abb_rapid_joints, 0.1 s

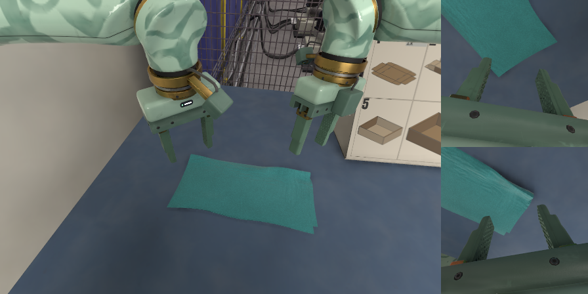R joints 135 18 -111 80 -89 103 -19, 579 -82 99, -15 4 -99, 65 -74 -13, 59. L joints 134 36 -100 111 -104 102 -98, 517 129 103, 3 -3 -100, -66 75 -4, 60. Torso joints 122. Base. Head 12 44. Camera 256 17 373, 70 15 -70, 21 -98 0
T_ROB_R: MoveAbsJ [135.0,18.4,-110.8,80.5,-88.6,103.0,-18.6], vmax, fine, tool0;
T_ROB_R: g_MoveTo 58.9;
T_ROB_L: MoveAbsJ [133.9,35.8,-100.4,110.5,-104.5,102.4,-98.2], vmax, fine, tool0;
T_ROB_L: g_MoveTo 59.8;
Set_torso [122.2];
Set_base [0.0,0.0,0.0];
Set_head [12.1,44.1];

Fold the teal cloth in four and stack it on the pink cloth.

T_ROB_R: MoveAbsJ [134.7,18.0,-110.6,80.3,-88.4,103.2,-10.4], vmax, fine, tool0;
T_ROB_L: MoveAbsJ [134.5,36.3,-100.2,114.3,-105.3,101.1,-102.3], vmax, fine, tool0;
